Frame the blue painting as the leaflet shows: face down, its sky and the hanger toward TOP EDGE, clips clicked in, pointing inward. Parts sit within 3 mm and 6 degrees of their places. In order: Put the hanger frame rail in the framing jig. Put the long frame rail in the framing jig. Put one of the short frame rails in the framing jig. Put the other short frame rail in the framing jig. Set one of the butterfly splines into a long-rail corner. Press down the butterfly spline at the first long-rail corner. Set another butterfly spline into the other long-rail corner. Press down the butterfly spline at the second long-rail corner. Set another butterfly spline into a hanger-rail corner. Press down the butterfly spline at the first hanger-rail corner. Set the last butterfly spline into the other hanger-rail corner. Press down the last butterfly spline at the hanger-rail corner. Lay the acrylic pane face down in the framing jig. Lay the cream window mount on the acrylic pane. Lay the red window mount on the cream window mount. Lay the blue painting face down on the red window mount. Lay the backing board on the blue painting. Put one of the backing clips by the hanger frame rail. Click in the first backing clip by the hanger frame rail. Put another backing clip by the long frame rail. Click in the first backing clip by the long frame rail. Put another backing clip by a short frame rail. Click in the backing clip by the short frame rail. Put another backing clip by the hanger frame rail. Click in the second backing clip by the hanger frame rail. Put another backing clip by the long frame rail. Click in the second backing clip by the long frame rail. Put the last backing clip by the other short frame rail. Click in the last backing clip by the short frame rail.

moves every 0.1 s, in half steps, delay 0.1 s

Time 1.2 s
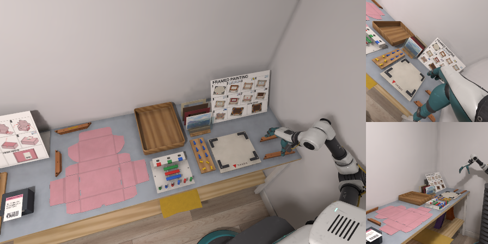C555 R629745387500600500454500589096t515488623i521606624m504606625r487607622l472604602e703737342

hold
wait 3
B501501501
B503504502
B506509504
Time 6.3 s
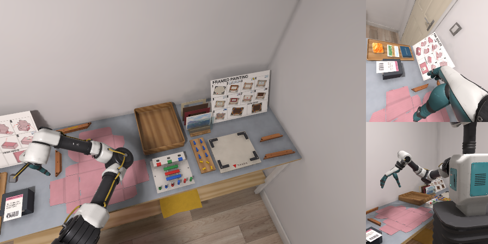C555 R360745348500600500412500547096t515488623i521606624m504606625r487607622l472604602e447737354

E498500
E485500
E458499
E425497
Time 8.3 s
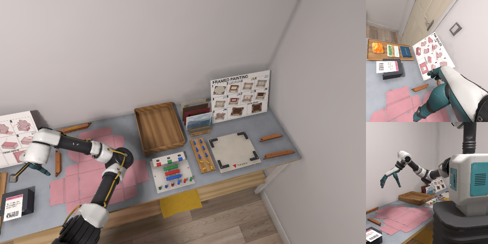C555 R360745348500600500412500547096t515488623i521606624m504606625r487607622l472604602e447737354

Ri495500500m502443459r502439468l506444494
Ri496500500m502459454r503448451l507438465
Rm501483466r502474452l505460454
Rm501497485r501494473l502489463
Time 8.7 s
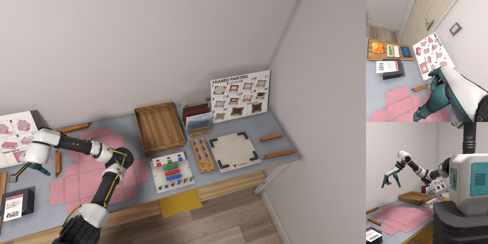C555 R360745348500600500412500547076t515488623i517605624m505551599r488554605l475563606e447737354

Rl500500487
Rl501500497
Rr500500499l501500498
R497496497497500501500
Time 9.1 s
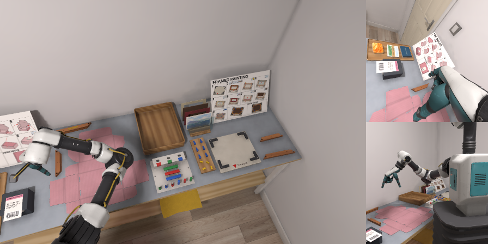C555 R360745348500600500412500547072t515488623i515605624m506544575r490540567l479538562e447737354

R494496493495502502500
R492496492491504505500
R490496489486506507500l500501499
R488496488483508508500
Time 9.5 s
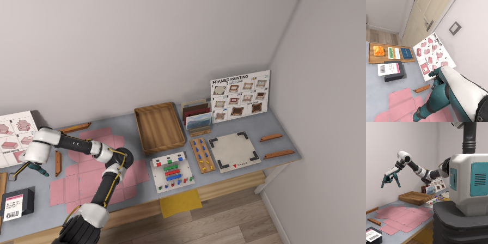C555 R359745347497600494412500548072t515488623i515605624m506544575r490540566l479538560e447737354

R484494486479510508500
R482492486474512508500
R480490485471514511500
R479488482468514514500
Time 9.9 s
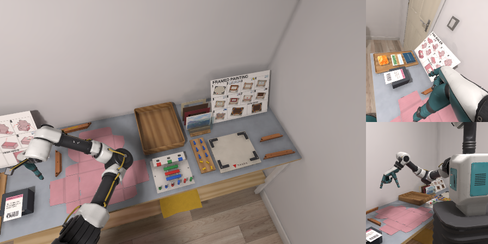C555 R355744344490597478417504555072t515488623i515605624m506544575r490540566l479539560e446738353

R479486484463516514500
R476482485459520513500
R473478486455522513500
R472474490450524513500
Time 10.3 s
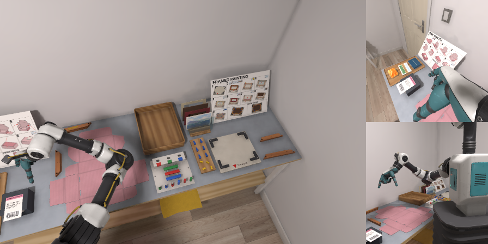C555 R350741340476585453424513563072t515488623i515605624m506544575r490540566l479539560e447739353

R472472494446526513500
R472468499442528513500
R472462505437530514500
R471458511433532514500
